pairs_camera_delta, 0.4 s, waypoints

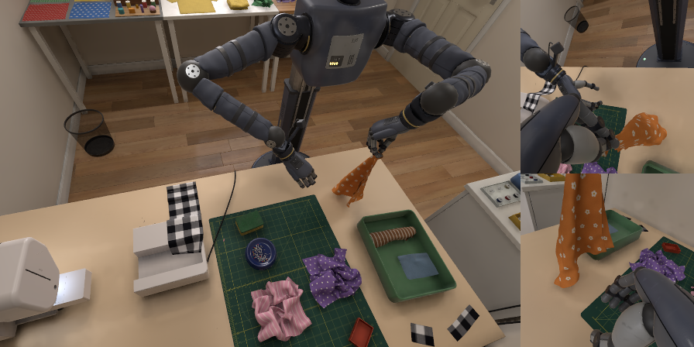R 173 2 973, 26 32 91, 64 65 -41, 40, tips 15 20 124, 21 75 126, 4 74 126, -12 75 122, -28 77 109. L 376 -75 794, 20 69 69, 84 24 -48, 0, tips 11 -49 123, 21 -43 123, 3 -57 128, -13 -47 121, -28 -49 110. Base. Camera 1677, 8 -58 -81

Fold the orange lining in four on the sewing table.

R: position x=+0 y=+0 z=+0 grip=+1 thumb thumb_x=+0 thumb_y=+0 thumb_z=+0 little little_x=+0 little_y=+0 little_z=+0 | L: position x=+3 y=+0 z=+10 rotation rx=+0.5 ry=-0.7 rz=+0.5 thumb thumb_x=+7 thumb_y=-23 thumb_z=-12 index index_x=-2 index_y=+10 index_z=-6 middle middle_x=+1 middle_y=+15 middle_z=-8 ring ring_x=+0 ring_y=-1 ring_z=+0 little little_x=+0 little_y=+0 little_z=+0 | base forward=+0 left=+0 turn_left=+0.0
